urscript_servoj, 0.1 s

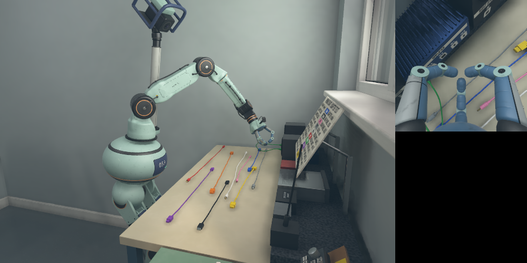R joints -37 48 85 113 -44 76, 583 279 95, 57 -30 -77, -82 -30 -49, 15, tips 0 -15 133, 14 8 132, -13 8 132. Torso joints 286. Base. Camera 692 -1206 487, -32 92 -21, 95 32 -3
servoj([-0.6513, 0.8415, 1.4770, 1.9715, -0.7641, 1.3238])
rq_move(228)
set_thumb([0.000, -0.015, 0.133])
set_index([0.014, 0.008, 0.132])
set_middle([-0.013, 0.008, 0.132])
set_torso([0.286])
set_base([0.000, 0.000, 0.0000])

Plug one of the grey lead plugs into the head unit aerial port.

servoj([-0.5837, 0.8167, 1.5072, 2.0593, -0.8247, 1.1204])
set_thumb([0.000, -0.016, 0.133])
set_index([0.014, 0.008, 0.133])
set_middle([-0.013, 0.008, 0.133])
set_base([0.000, 0.000, -0.0004])
